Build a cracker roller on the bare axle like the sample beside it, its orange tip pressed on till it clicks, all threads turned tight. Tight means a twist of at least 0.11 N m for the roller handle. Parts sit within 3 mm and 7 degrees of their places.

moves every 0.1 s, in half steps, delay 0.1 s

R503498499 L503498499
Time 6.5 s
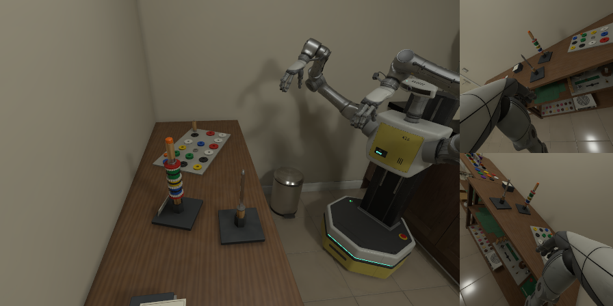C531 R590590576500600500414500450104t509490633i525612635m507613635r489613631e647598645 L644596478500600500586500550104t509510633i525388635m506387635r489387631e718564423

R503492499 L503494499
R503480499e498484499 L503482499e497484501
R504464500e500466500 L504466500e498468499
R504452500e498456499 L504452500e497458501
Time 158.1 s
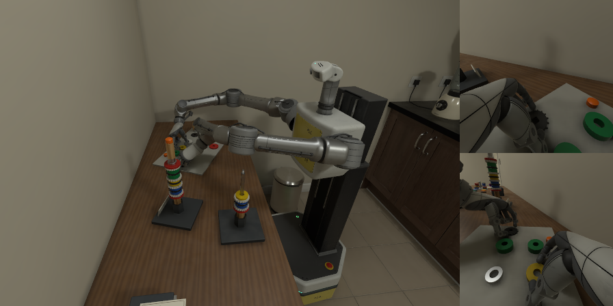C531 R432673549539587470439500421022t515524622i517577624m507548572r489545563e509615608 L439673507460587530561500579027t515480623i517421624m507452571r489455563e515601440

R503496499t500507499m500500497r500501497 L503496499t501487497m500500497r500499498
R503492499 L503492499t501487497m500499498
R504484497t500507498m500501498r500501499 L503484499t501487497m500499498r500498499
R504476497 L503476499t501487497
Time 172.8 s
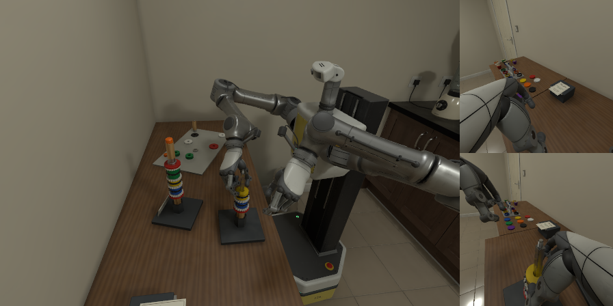C531 R512631406540587470439500421031t514518624i516584625m507547580r489543571e492582531 L526613370451587511521500598033t514483624i516416625m507453580r489456571e629578344

R457492557
R449496575500502500500e495496573
R448502588500506500500e498498586
R451508596500506500500e500504591
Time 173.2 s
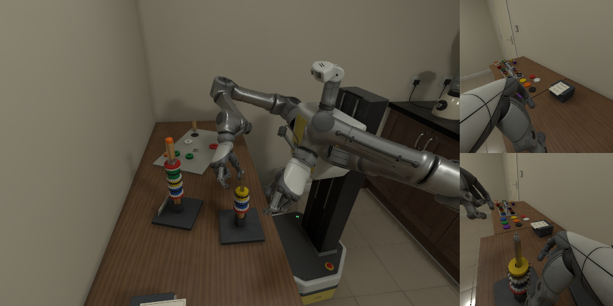C531 R501630421539587469438500422033t514517625i516585626m507547580r489543571e491581546 L526613370451587511521500598033t514483624i516416625m507453580r489456571e629578344

R453512600500506500500e503510593
R455514600502506501500e509510591
R458516600503508499500e515506588
R458516600501508498500e519506588
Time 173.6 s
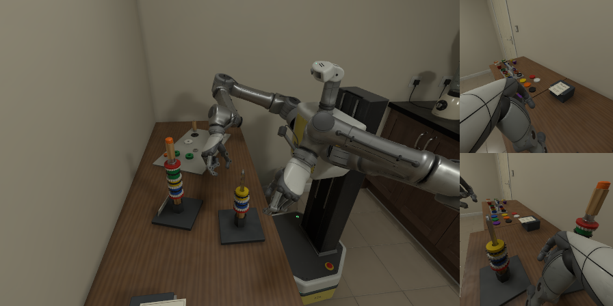C531 R491634441537587467433500425033t514517625i516585626m507547580r489543571e493583567 L526613370451587511521500598033t514483624i516416625m507453580r489456571e629578344

R459516600500506500500e524508588
R459518600500506500500e528506583
R459518600502506501500
R459518600502506501500
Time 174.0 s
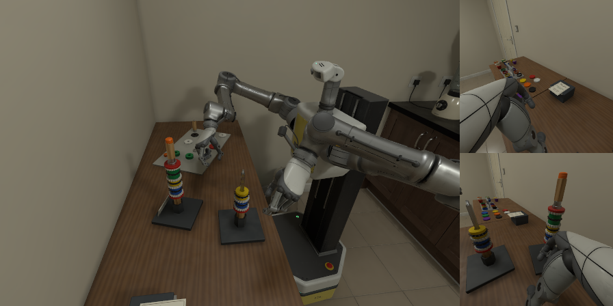C531 R483637460536586465430500428033t514517625i516585626m507547580r489543571e500584586 L526613370451587511521500598033t514483624i516416625m507453580r489456571e629578344

R459518600500506500500
R459518600501508498500
R460518599501508498500
R460520599502506501500e541500556
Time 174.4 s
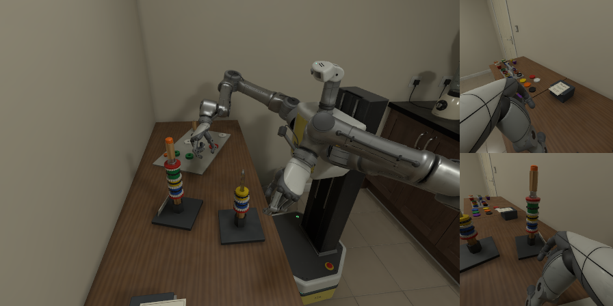C531 R474641481534586463426500432033t514517625i516585626m507547580r489543571e508587601 L526613370451587511521500598033t514483624i516416625m507453580r489456571e629578344

R459520600502506501500
R461518601502506501500
R462520600500508500500
R462522600500508500500
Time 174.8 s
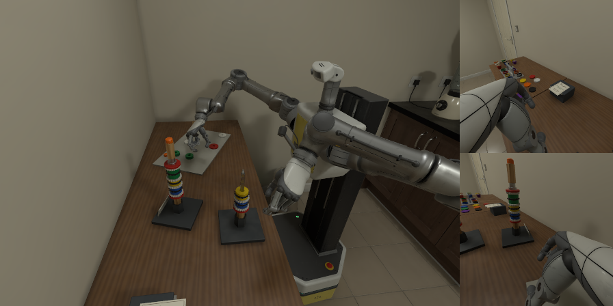C531 R465646502532587461423500436033t514517625i516585626m507547580r489543571e518588613 L526613370451587511521500598033t514483624i516416625m507453580r489456571e629578344

R460522599502506501500
R460522599502506501500e527508527 L502498501
R460522599501506498500e524508523
R460522599500508500500e520510519
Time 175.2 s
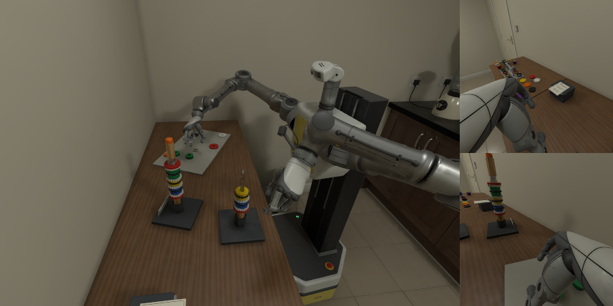C531 R455651526530586459420500440033t514517625i516585626m507547580r489543571e524590619 L526612370451587510521500598033t514483624i516416625m507453580r489456571e629578344

R463524598502508501500
R463524598502508501500
R463524598500506500500
R460526599500506500500
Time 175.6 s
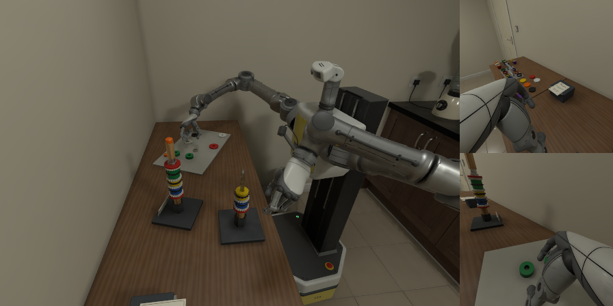C531 R448656544528586458417500445033t514517625i516585626m507547580r489543571e528594623 L526612370451587510521500598033t514483624i516416625m507453580r489456571e629578344

R461530597502508501500
R467532589502508501500
R473532578502506501500e490518497
R481522553e487512494
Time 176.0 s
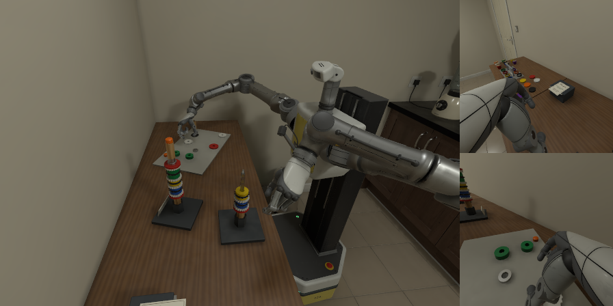C531 R440663564525586457414500449033t514517625i516585626m507547580r489543571e528598624 L526612370451587510521500598033t514483624i516416625m507453580r489456571e629578344

R491508522
hold
hold
R503498499
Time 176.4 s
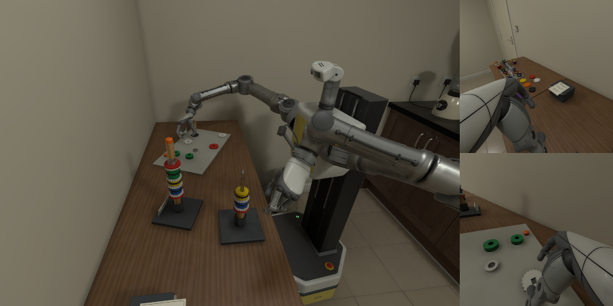C531 R438665569525587457414500449033t514517625i516585626m507547580r489543571e528599624 L526613370452587510521500598033t514483624i516416625m507453580r489456571e629578344

hold
R502500496
hold
hold
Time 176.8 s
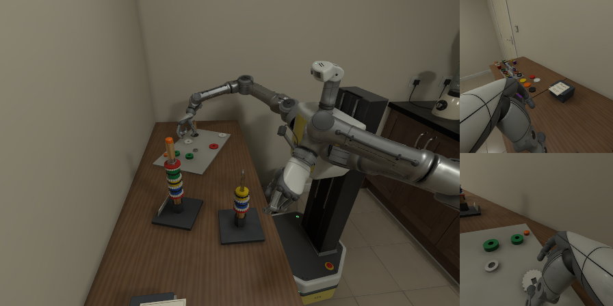C531 R437665568525587457414500449033t514517625i516585626m507547580r489543571e528599624 L526612370452587510521500598033t514483624i516416625m507453580r489456571e629578344

hold
R501508507
R497516514
R497512510
R498502504
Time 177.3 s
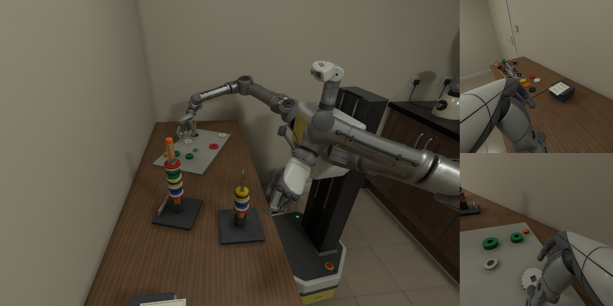C531 R437668570525587457414500449033t514517625i516585626m507547580r489543571e527600623 L526612370451587510521500598033t514483624i516416625m507453580r489456571e629578344

hold
hold
hold
hold
R509514491
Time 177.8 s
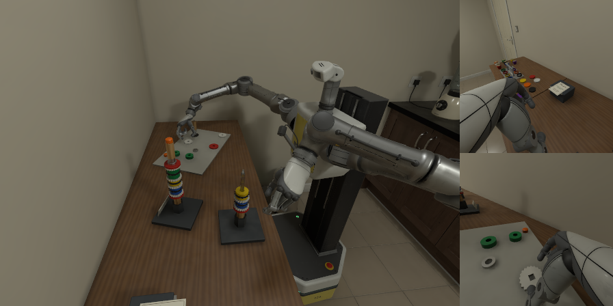C531 R437668570525587457414500449033t514517625i516585626m507547580r489543571e527600623 L526612370451587510521500598033t514483624i516416625m507453580r489456571e629578344

R512528484
R511526487
R504516496
hold
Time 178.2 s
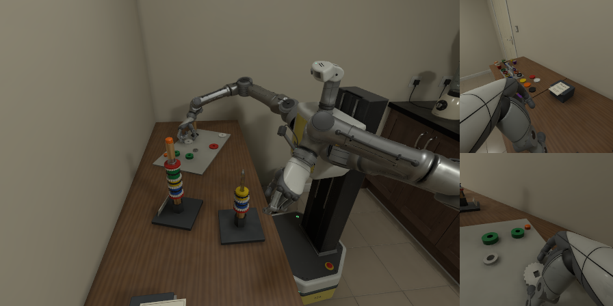C531 R438673568525587457414500449033t514517625i516585626m507547580r489543571e527602623 L526612370452587510521500598033t514483624i516416625m507453580r489456571e629578344

hold
R503498499
Rt501503498i500496498
Rt501505498i500495498
Rt501504498i500495498
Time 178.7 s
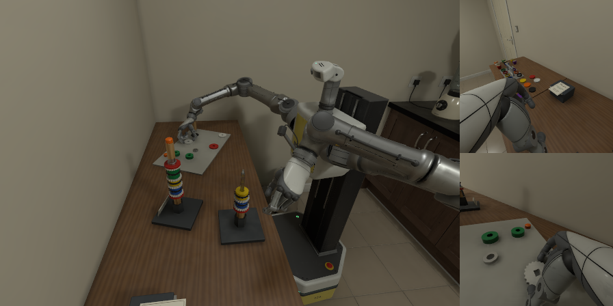C531 R438673568525587457414500449030t514518623i516583624m507547580r489543571e527602623 L526612370451587510521500598033t514483624i516416625m507453580r489456571e629578344

Rt500503501i501496500r500500499
Rt500503501m500500498r500500498
Rt500504499i500495498m500500497r500500497
Rt500505498i500495498m500500497
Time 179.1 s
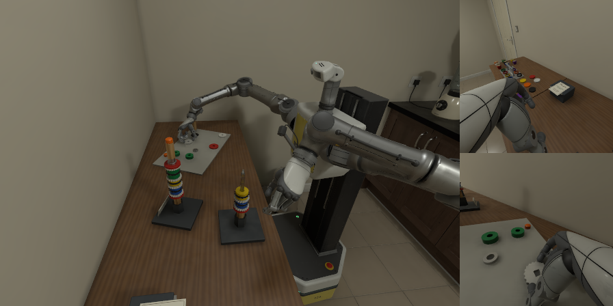C531 R438673568525587457414500449028t515520623i516581624m507547577r489543569e527602623 L526612370451587510521500598033t514483624i516416625m507453580r489456571e629578344

Rt500505498m500500497r500501498
Rt500506498i501494498r500501498
Rt500507498i501493498m500500498r500501498
Rt500508498i501492498m500500498r500500498
R502494501
R502488501t500510499i501490498m500501498r500501498
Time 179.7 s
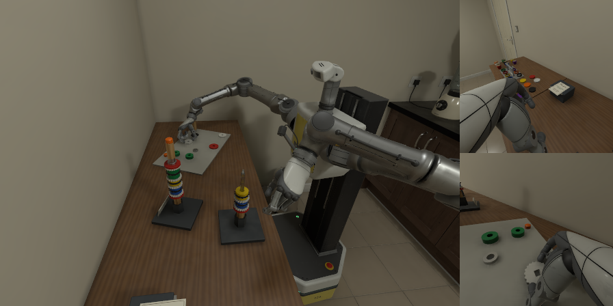C531 R438673568525587457414500449029t515520622i517581623m507547574r489544566e527602624 L526613370452587510521500598033t514483624i516416625m507453580r489456571e629578344

R501482498t501510498m500501498r500501498
R501472498t501511498i502488497m500501497r500501498
R503462499t501512498r500500498
R502466501t501513497i502487496m500500498
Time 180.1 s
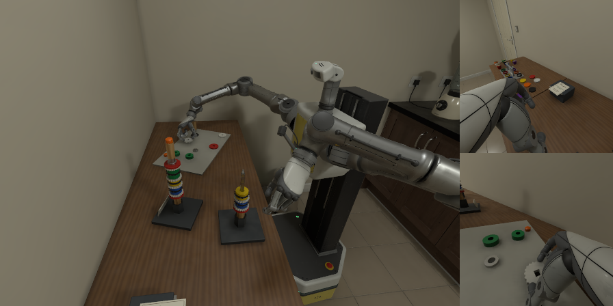C531 R438667568525587457414500449029t515520622i517581624m507548570r489545563e528600624 L526612370452587510521500598033t514483624i516416625m507453580r489456571e629578344

R502482501t501514497i502486496r500501498
Rt501514497i502485495m500500498
Rt501514497
Rt501514497r500500499
R506488492t501514497
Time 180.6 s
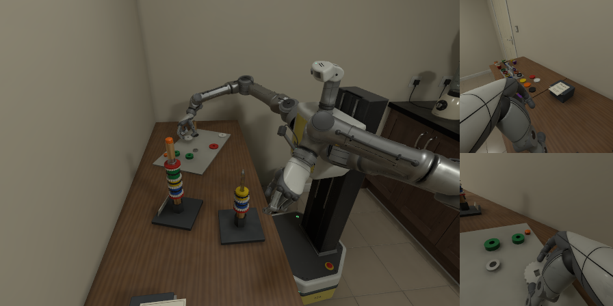C531 R438666568525587457414500449029t515520622i517581624m507548568r489546561e528599624 L526612370452587510521500598033t514483624i516416625m507453580r489456571e629578344

R511470477t501514497
R520454454500496500500t501514497
R532446431500494500500t501514497e502472496
R538446414500492500500t501514497e499470493
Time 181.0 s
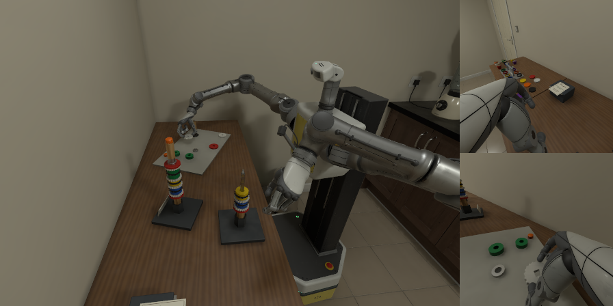C531 R441660561526587457415500448029t515520622i517581624m507548568r489546560e530595624 L526612370452587510521500598033t514483624i516416625m507453580r489456571e629578344

R541450407500492500500t501514497e495474491
R541454407498492499500t501514497
R541456407498492499500t501514497
R540458406500492500500t501514497
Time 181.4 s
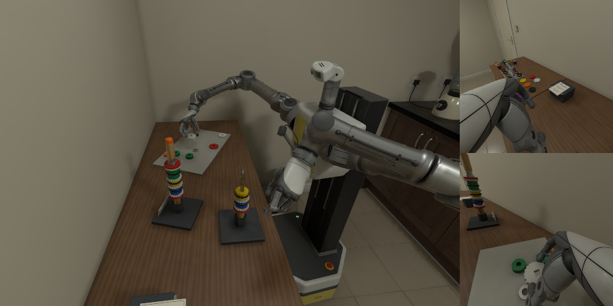C531 R449649542528587459418500443029t515520622i517581624m507548568r489546560e529590623 L526612370452587510521500598033t514483624i516416625m507453580r489456571e629578344

R540458406500492500500t501514497
R541458407498492499500t501514497e475482474
R542458405498492499500t501514497
R542460405500492500500t501514497
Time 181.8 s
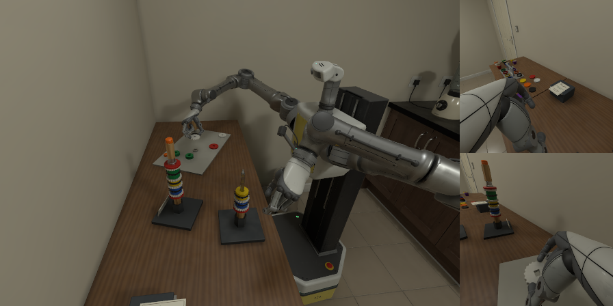C531 R458641521531587461421500439029t515520622i517581624m507548568r489546560e524586618 L526613370452587510521500598033t514483624i516416625m507453580r489456571e629578344

R542462405500492500500t501514497
R541462407497492501500t501514497
R541462407497492501500t502514497e462480455
R542462405500492500500e459476447
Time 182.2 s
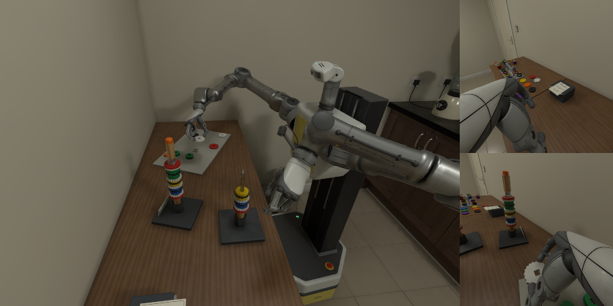C531 R467632499533587463425500433029t515520622i517581624m507548568r489546560e517583610 L526613370452587510521500598033t514483624i516416625m507453580r489456571e629578344

R542462405500492500500e459476442
R541464404498492499500
R542464405497492501500
R541464407499492502500
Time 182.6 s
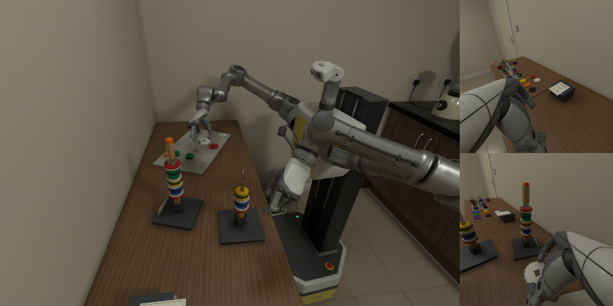C531 R475625480536587465429501430029t515520622i517581624m507548568r489546560e508578597 L526613370452587510521500598033t514483624i516416625m507453580r489456571e629578344

R541464407500492500500
R542464405498494499500e469474422
R542464405497494501500e473474420
R542464405499492502500e476474417
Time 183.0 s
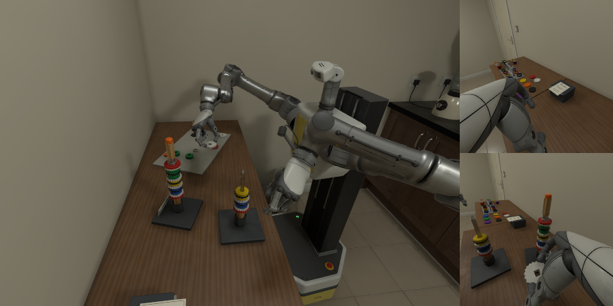C531 R483618460537587467433501426029t515520622i517581624m507548568r489546560e501573581 L526613370452587510521500598033t514483624i516416625m507453580r489456571e629578344

R541464407500492500500e479478412
R541466407498492499500e483480412
R541466407497492501500e487480409
R541466407497492501500e492482407
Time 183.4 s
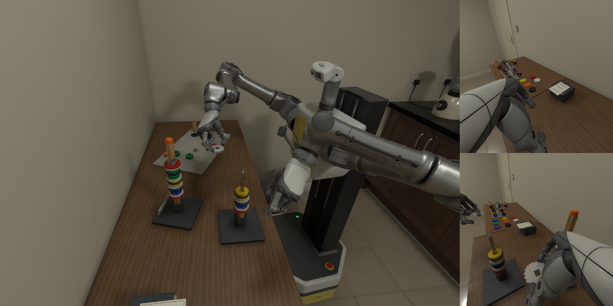C531 R492611439539587469438501422029t515520622i517581624m507548568r489546560e498568561 L526613370452587510521500598033t514483624i516416625m507453580r489456571e629578344

R541468407497494501500
R541476411499494502500
R538484418500494500500
R529496436498496499500
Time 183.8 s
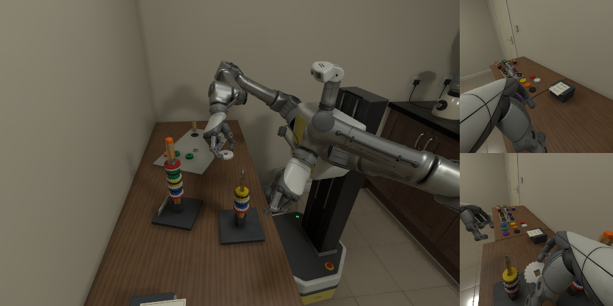C531 R501605419540587472442501418029t515520622i517581624m507548568r489546560e498565542 L526613370451587510521500598033t514483624i516416625m507453580r489456571e629578344

R520504459
R512504479e503496475
R505500494
hold
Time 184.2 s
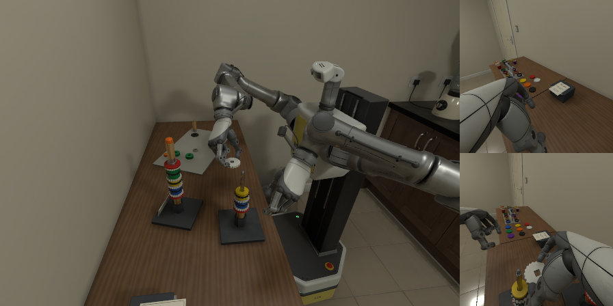C531 R504606410541587472443500418029t515520622i517581624m507548568r489546560e498565536 L526613370452587510521500598033t514483624i516416625m507453580r489456571e628578344

hold
hold
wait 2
R502498505
R501498507
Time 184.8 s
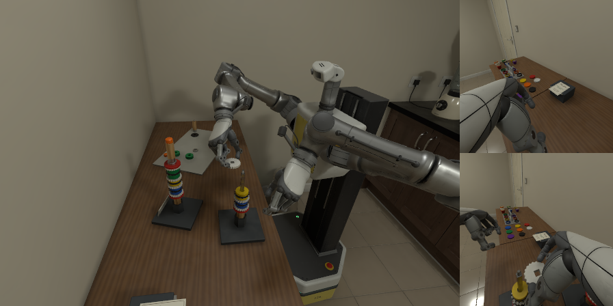C531 R504606411541587472443500418029t515520622i517581624m507548568r489546560e498565536 L526613370451587510521500598033t514483624i516416625m507453580r489456571e629578344

R502498505
hold
hold
R517498493
R531498482
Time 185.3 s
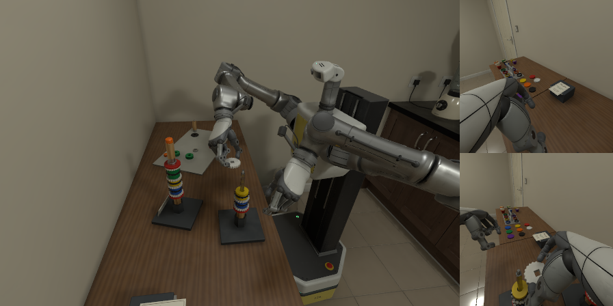C531 R505606410541587472443500418029t515520622i517581624m507548568r489546560e499564536 L526613370451587510521500598033t514483624i516416625m507453580r489456571e629578344

R541500476
R540500477
R529500486
R514500494
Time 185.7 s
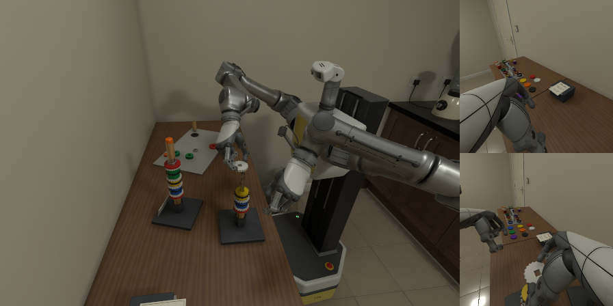C531 R512607405541587472443500418029t515520622i517581624m507548568r489546560e500563531 L526613370451587510521500598033t514483624i516416625m507453580r489456571e629578344

R507504499
R504506502
R501512503
R501516503
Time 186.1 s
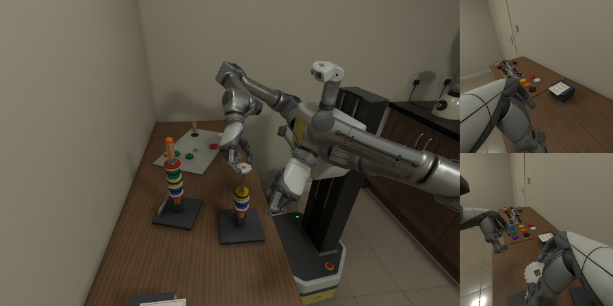C531 R513608405541587472443500418029t515520622i517581624m507548568r489546560e500563530 L526613370451587510521500598033t514483624i516416625m507453580r489456571e628578344

R503518504
R503518504
R503524504
R501530503e495514493
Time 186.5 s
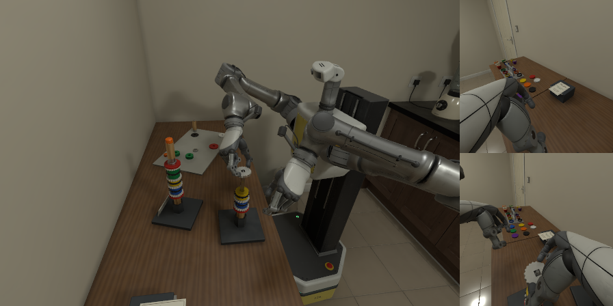C531 R513613405541587472443500418029t515520622i517581624m507548568r489546560e499566530 L526613370451587510521500598033t514483624i516416625m507453580r489456571e629578344

R501546503e492520494
R501558503e488530492
R503558504e486534493
R501548503e487532494
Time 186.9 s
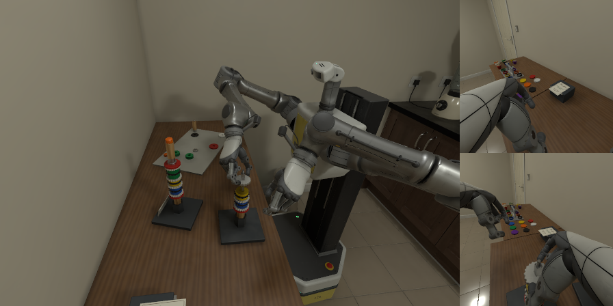C531 R513624405541587472443500418029t515520622i517581624m507548568r489546560e497571529 L526613370451587510521500598033t514483624i516416625m507453580r489456571e629578344

R501534503
R504518502t502511498i501489497
R504506502t500504499i500496499
Rt500500501i500501500
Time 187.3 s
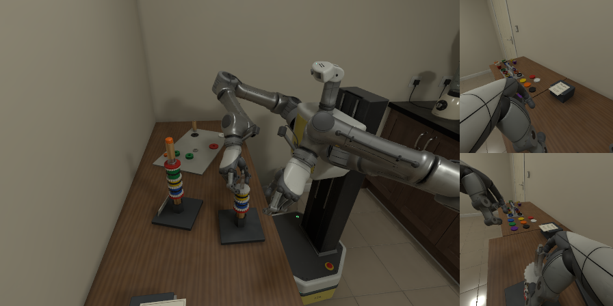C531 R513629405541587472443500418029t515520622i516581624m507548568r489546560e495574529 L526613370451587510521500598033t514483624i516416625m507453580r489456571e629578344

Rt500499501
Rt499498502i500502500
Ri500502501
R501500503t499498502i500503502
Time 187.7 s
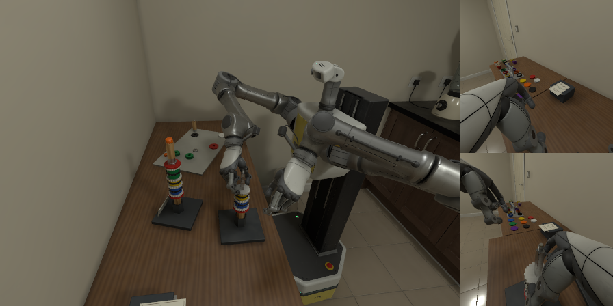C531 R513629405541587472443500418031t514518624i517583624m507548568r489546560e495574529 L526613370451587510521500598033t514483624i516416625m507453580r489456571e629578344

Ri500502502
Rt500498502
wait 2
Rt500500499i500501501m500499505r500498504
Rm500498508r500499506 L500494504t500499499i500501499
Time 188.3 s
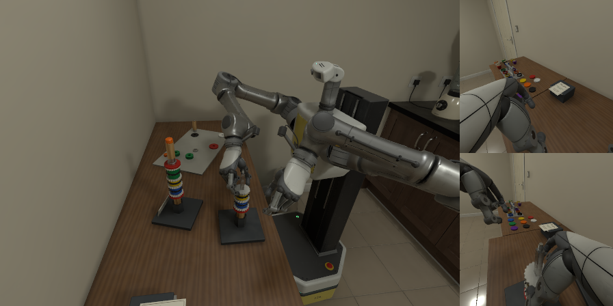C531 R513630405541587472443500418035t514516626i516586626m507548569r489546561e495574529 L526613370451587510521500598033t514483624i516416625m507453580r489456571e629578344

Rm500498508r500499506 L496476512500504500500t500497501i501503500
R500496504m500500506r500499506 L489460526500506500500t500499500i500501500
R490494511m500501504r500499505 L476458553500510500500
R476490522 L461466579500512500500i500499500e419466502
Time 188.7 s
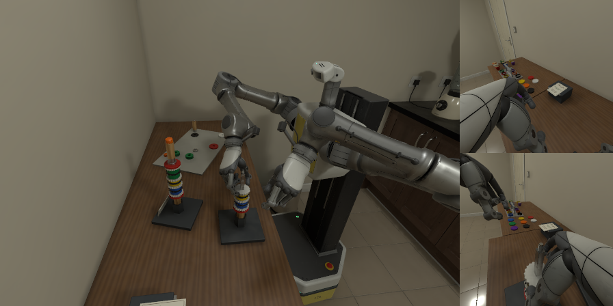C531 R512629405541587472443500418034t514516625i516586627m507547579r489544570e495574529 L523606375452587513525500597030t514482624i516417625m507453580r489456571e623576344

R460482536 L451482594500514500500e404460509
R448472548m500500501 L451494599500514500500
R444462559 L453504600500514500500
R445456567 L453510595499514502500
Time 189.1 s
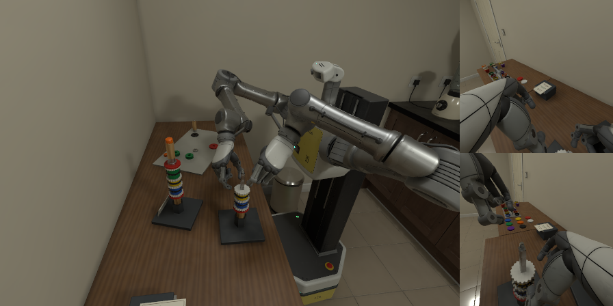C531 R503625413541586471443500418035t514516625i516586627m507547580r489544571e495572539 L514604393454587517534500594031t514482624i516417625m507453580r489456571e601567347

R445452571 L453516595499514502500
R447450572e503494562 L453518595502514501500e400478536
R445450571e504498555 L453520595502514501500e404480542
R442448567e503504548 L456522594502514501500e404486546
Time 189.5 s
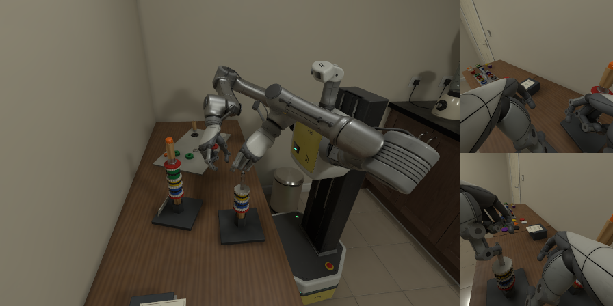C531 R491615427541586471443500418035t514516625i516586627m507547580r489544571e496570554 L503608413455587521543500590031t514482624i516417625m507453580r489456571e580562354

R439446561e502508537 L454526593500514500500e403494548
R435446555e500508527 L452528592500516500500e406498554
R431448551e499508515 L455530592502516501500
R429446545 L455530592501514503500
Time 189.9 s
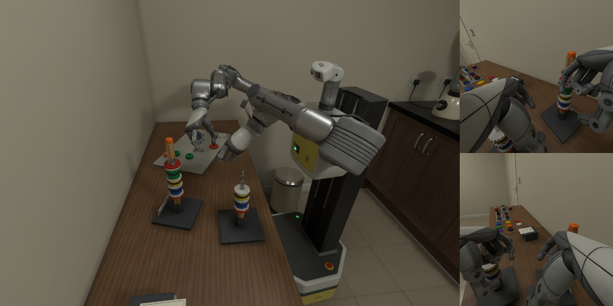C531 R477605440541586471443500418035t514516625i516586627m507547580r489544571e496571561 L493614433458587526552500585031t514482624i516417625m507453580r489456571e560561366

R425444539 L456532590501514503500
R422446535 L456534590502514501500
R421448530 L457536588500514500500
R422450526 L457538588500514500500
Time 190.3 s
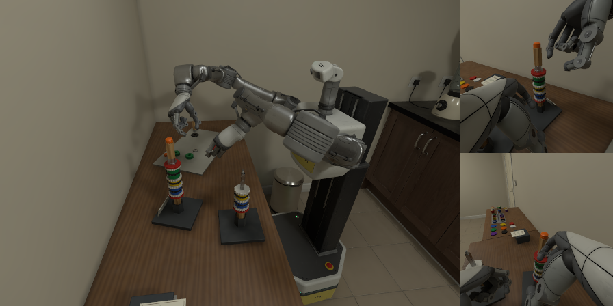C531 R458592449542586471443500418035t514516625i516586627m507547580r489544571e495572558 L482623455461587530562500579031t514482624i516417625m507453580r489456571e543564380

R428452520 L457538588501514503500
R438458516e500488437 L456538585501514503500
R455470509e502488445 L456540585501514503500e449528568
R473480505 L456540585502514501500
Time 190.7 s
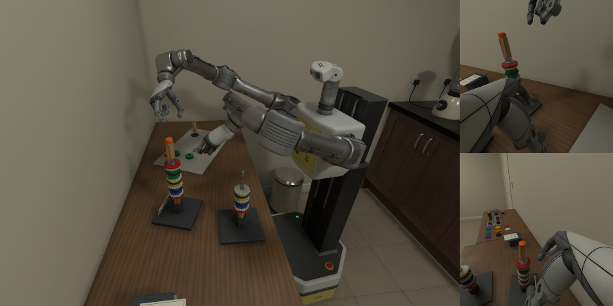C531 R445584452542586471443500418035t514516625i516586627m507547580r489544571e495570547 L474631471464587534568500573031t514482624i516417625m507453580r489456571e531570395

R489490504 L458542586502514501500
L457544583501514503500
R503498499 L457546583501514503500
L458546582502514501500
